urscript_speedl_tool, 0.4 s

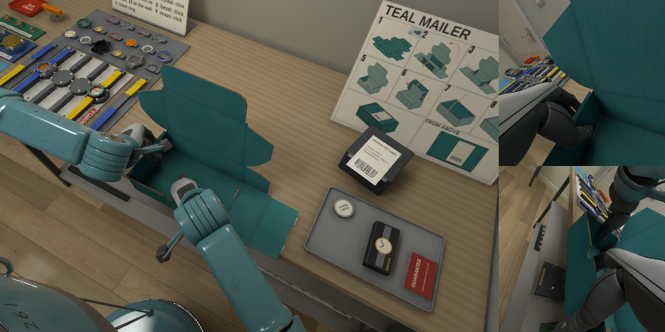R -100 637 268, 11 99 6, -50 0 86, 96, tips 16 -8 123, 21 106 124, 4 107 124. L -197 614 399, 28 95 13, 44 -1 -90, 7, tips 16 -39 123, 22 -66 124, 4 -56 121. Base. Camera 652, 3 86 52, 100 -4 0

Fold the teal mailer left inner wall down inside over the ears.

speedl(in_tool([0.000, 0.000, 0.000, 0.00, 0.00, 0.00]), a=5) # right
rq_move(0) # right
set_thumb([0.000, 0.000, 0.000]) # right
set_index([0.000, 0.000, 0.000]) # right
set_middle([0.002, -0.001, 0.002]) # right
speedl(in_tool([-0.006, 0.004, 0.016, 0.48, 0.00, -0.01]), a=5) # left
rq_move(255) # left
set_thumb([0.000, 0.000, 0.000]) # left
set_index([0.000, 0.000, 0.000]) # left
set_middle([-0.001, 0.006, -0.004]) # left
set_base([0.000, 0.000, 0.000])
